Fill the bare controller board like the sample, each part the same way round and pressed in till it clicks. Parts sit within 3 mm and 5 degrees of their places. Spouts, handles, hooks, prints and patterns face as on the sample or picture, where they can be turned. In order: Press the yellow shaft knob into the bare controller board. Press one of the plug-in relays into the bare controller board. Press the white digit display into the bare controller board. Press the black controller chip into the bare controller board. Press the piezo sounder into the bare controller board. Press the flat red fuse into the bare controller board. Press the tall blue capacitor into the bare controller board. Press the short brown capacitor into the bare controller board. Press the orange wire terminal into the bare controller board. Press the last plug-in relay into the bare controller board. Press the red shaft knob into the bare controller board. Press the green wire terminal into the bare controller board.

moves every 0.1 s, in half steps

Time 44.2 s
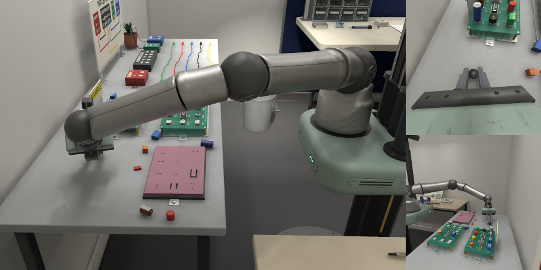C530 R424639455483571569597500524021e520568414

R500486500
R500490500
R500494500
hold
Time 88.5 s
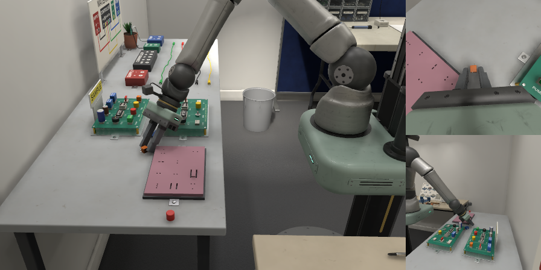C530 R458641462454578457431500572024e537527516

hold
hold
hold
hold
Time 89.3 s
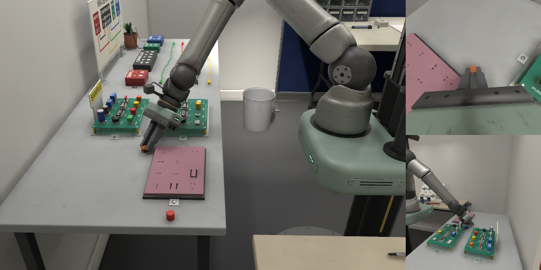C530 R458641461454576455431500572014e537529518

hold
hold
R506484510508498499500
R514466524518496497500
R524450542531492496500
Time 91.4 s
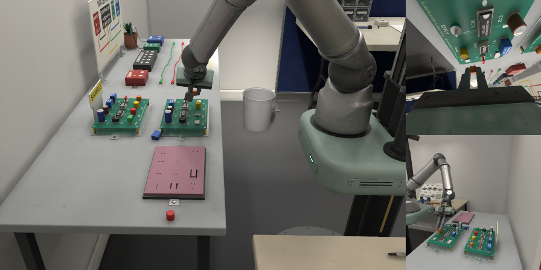C530 R493625525498571570400493505014e535519435

R520532533520496485500
R511518515510498494500
hold
R501500502
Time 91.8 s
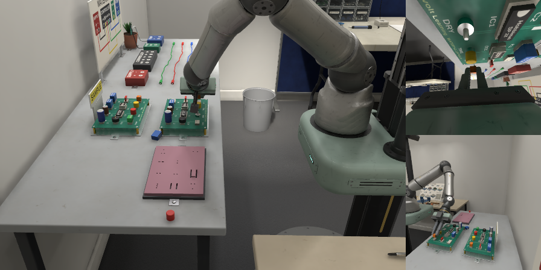C530 R496629529501564577400499502014e529529429

hold
hold
R500504500499500498500
R500506500
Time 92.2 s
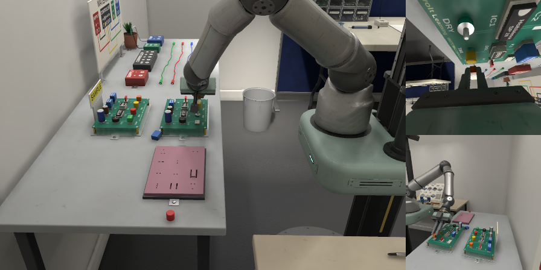C530 R496630530501565576400499502014e529529429

R500506500
R500506500
R500504500
R500504500
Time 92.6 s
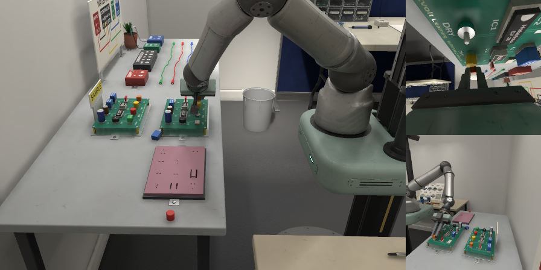C530 R496631530502565576400500502014e528530429

hold
hold
hold
R500506500
R500512500
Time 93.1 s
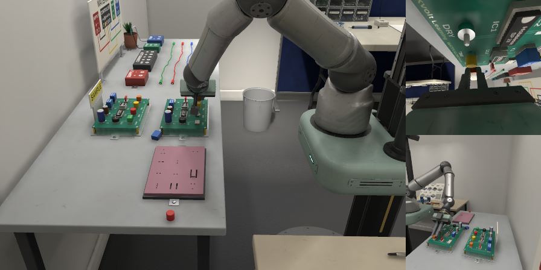C530 R496632530501565576400500502014e528530429

R500514500498500501500
R499518498
R500518500496500500500
hold
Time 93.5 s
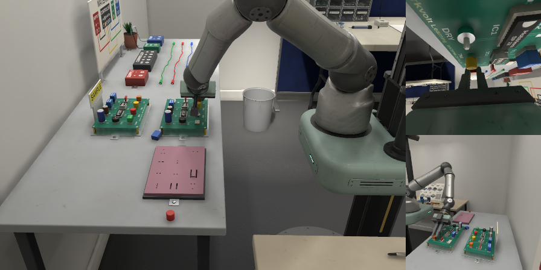C530 R496632530501564577400499502014e527531429

hold
R500512500
R500508500497500499500
R500504500
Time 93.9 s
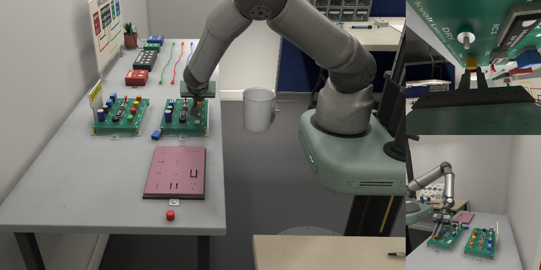C530 R496632530502564577400500502014e528531429

R500500500
hold
R500500500500500500500
hold
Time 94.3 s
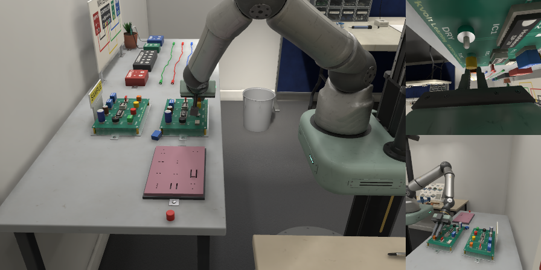C530 R496632530502565576400500502014e528531429

hold
R500500500500500500524
hold
hold
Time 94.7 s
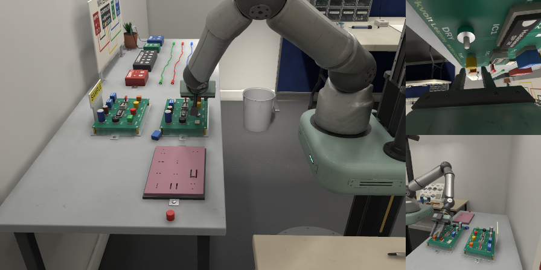C530 R496632530502564576400500502038e528531429

hold
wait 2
R495484493498500501500
R488466481494502502500
R474454459484508504500
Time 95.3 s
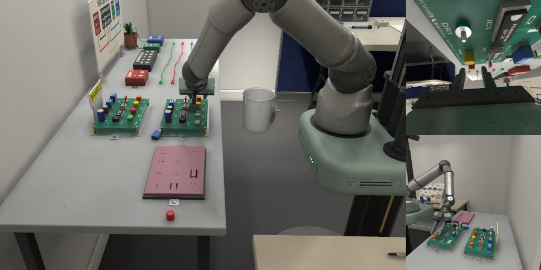C530 R495628528502566575400499503038e531526431

R459452439477512507500
R448460422472516510500e541440550
R440476408469518509500
R436492403466520508500
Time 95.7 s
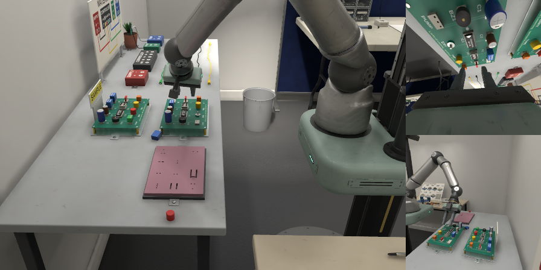C530 R484620511505580560401495515038e539513442

R438506403466522508500
R438522403467522505500
R439534406469520504500
R444548417471518503500
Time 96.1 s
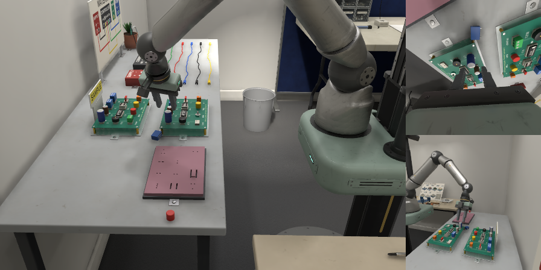C530 R470623490509592538405496532038e534515447

R453556429475518502500
R469552452483512501500
R483542475490506502500
R494524490
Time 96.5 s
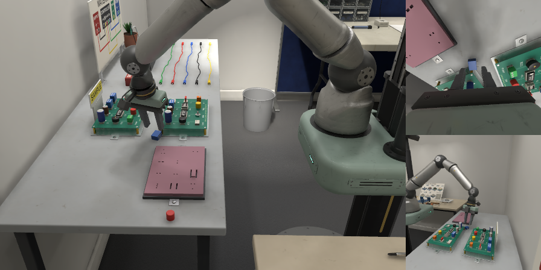C530 R463634479511596525409500540038e527522449

R498510496498502501500
hold
hold
R498516501491498504500
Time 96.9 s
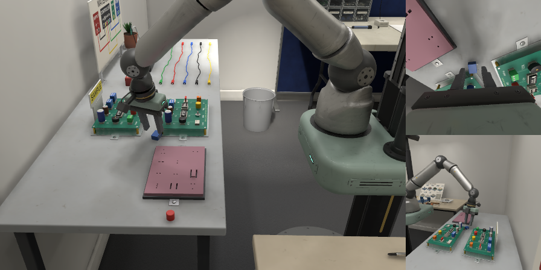C530 R463635478511597524409500541038e526523449

R498532501483498507500e493500525
R501536502487498505500
R501528497
R500516500
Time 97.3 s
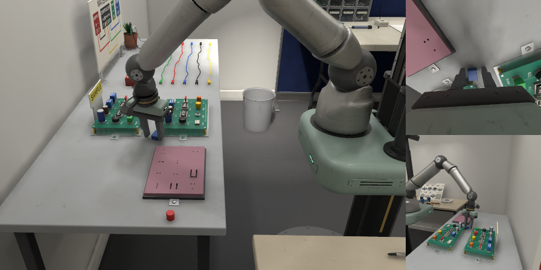C530 R463642478507599516408500540038e524524452

hold
hold
hold
R500500500500500500487
hold
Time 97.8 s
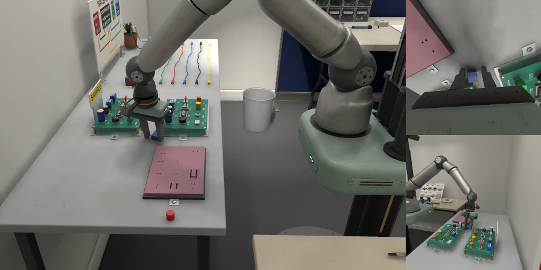C530 R463642478507599516408500540027e524524452

hold
hold
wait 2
R482494494498512505500
R460488488495524509500
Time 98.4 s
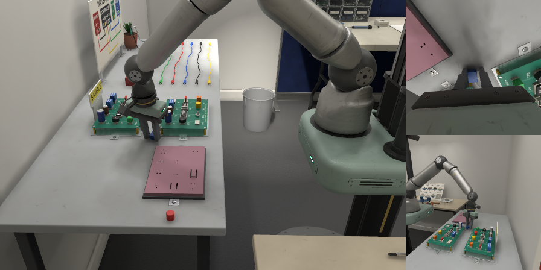C530 R460642477505599514411498546027e524524452

R438490482490538513500
R424498480489548515500
R436508481490542513500
R455514486491530510500
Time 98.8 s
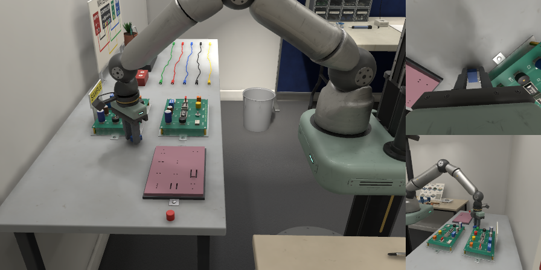C530 R446642473499600506429495570027e519530453

R478510494
R492504497
R497502499500500500500
R500502500
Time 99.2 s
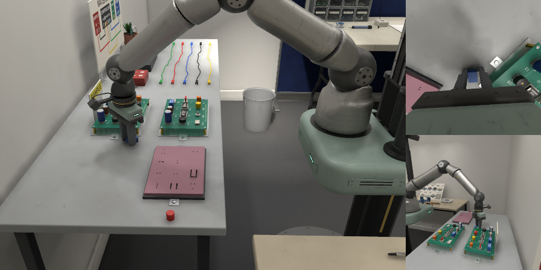C530 R444642473498600505432496573027e518532454

R500502500500500500510
hold
hold
hold
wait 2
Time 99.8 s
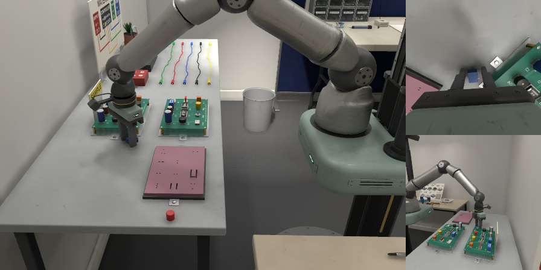C530 R444643473498600505432496573037e518532454

R500486500502506504500
R502476499505516507500
R502472499511534515500
R503478503514552524500e531480435
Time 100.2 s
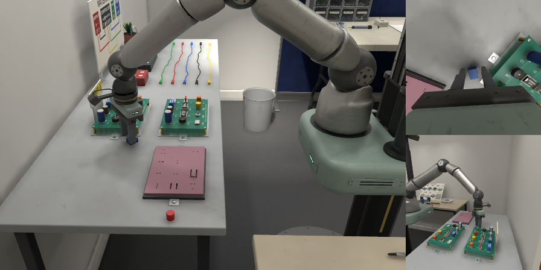C530 R444639473493599509443489582037e521529450

R503482503516564534500
R503488503517570541500
R503490503513570547500
R503492503508568551500
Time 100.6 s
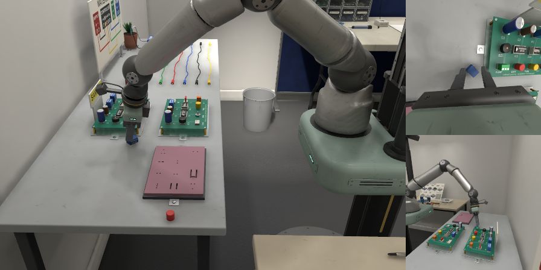C530 R445636473474592528497470595037e529528431

R503494503505566554500
R503496501502564558500
R503496501497560560500
R503498503494554559500
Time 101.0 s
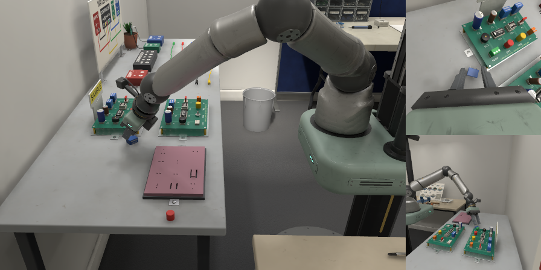C530 R446634474455576547553480583037e537539409

R503502503496540547500
R503506501497526534500
R501504502497514519500
hold
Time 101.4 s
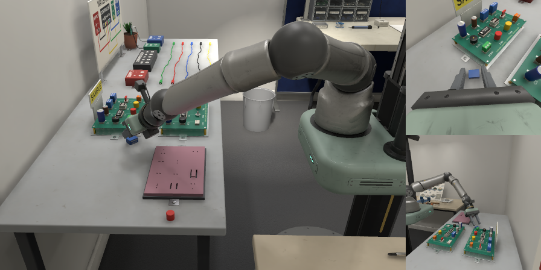C530 R446635474447565555572500569037e541550398

hold
hold
hold
R500514500
R500528500
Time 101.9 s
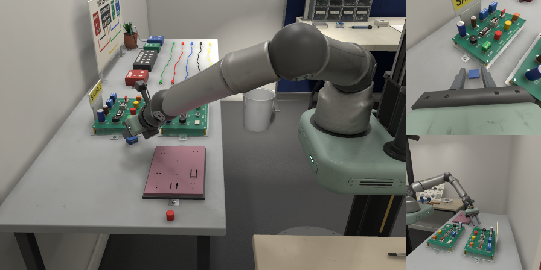C530 R446636474447565555573500569037e541551398

R500530500
R500524500501500502500
R500512500
hold
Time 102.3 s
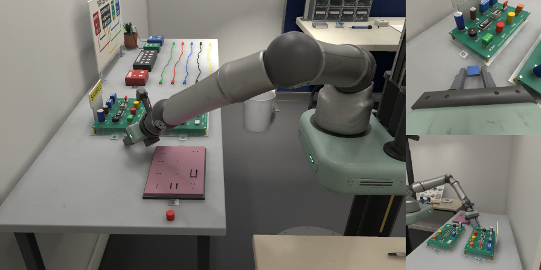C530 R446641474447564556573500569037e539554398

hold
R500500500500500500463
hold
hold
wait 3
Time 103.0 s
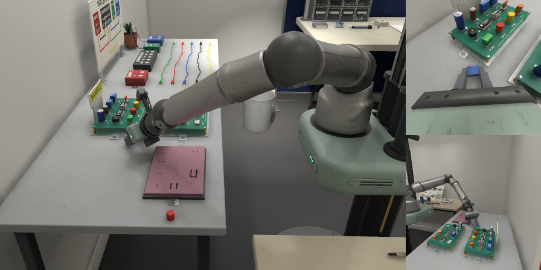C530 R446641474447564556573500569028e539554398

R505482511498498490500
R512460523496496480500
R520444542492494466500
R524436553492490456500e485414573
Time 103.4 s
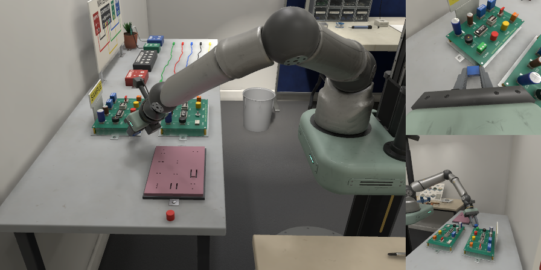C530 R449634479455573552570492571028e538542405

R528438562489488448500e480424582
R531446563486486445500e472438590
R533458569483484444500e466456594
R533468569481484445500
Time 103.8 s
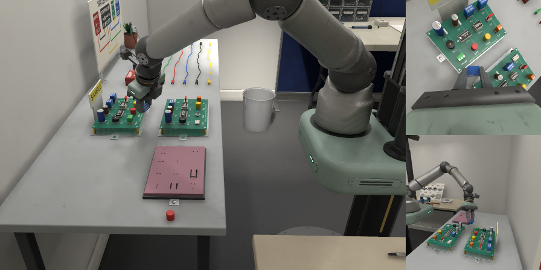C530 R455622493484590541554474580028e532529424

R533476569479484446500
R533484569477482445500
R533492569475482445500
R533502569474482448500
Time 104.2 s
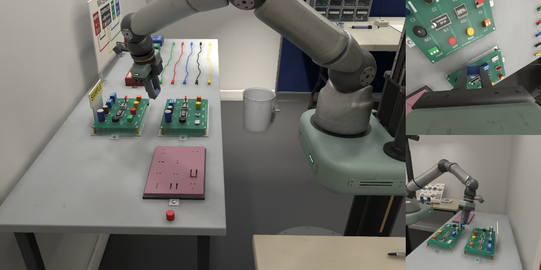C530 R462618508518595525531470590028e522530446

R534514566470482450500
R534524566468484450500
R531536565468484455500
R529544559470486458500
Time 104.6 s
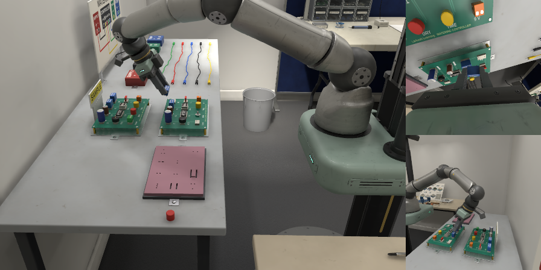C530 R469623523550586508509485598028e510544468

R523542545476490469500
R516536528485494480500
R508518514494498490500
R502508504
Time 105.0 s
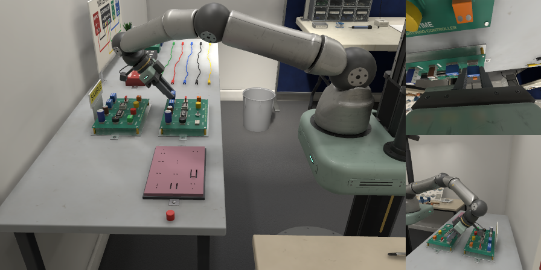C530 R473630530564577501503497600028e506557481

R500500500500500500500
hold
R500500500
R500502500
R500504500500498500500
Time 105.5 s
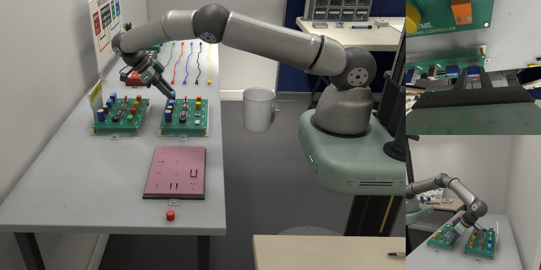C530 R473630530564577501503497600028e506557481

R500506500
R499506498e498506494
R500506500e498506494
R500506500e498504496
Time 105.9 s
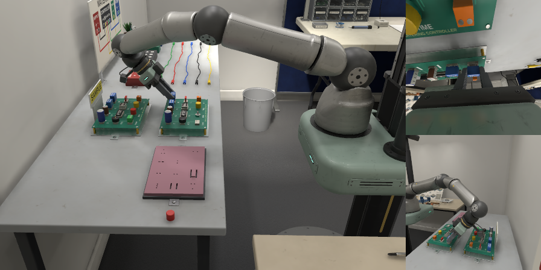C530 R473631530564577501502497600028e506558480

hold
R500506500
hold
hold
R499506503
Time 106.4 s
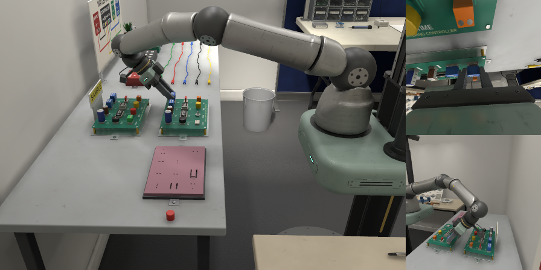C530 R473631530565576501502497600028e506558480

hold
R501510502
R500516500
R500522500
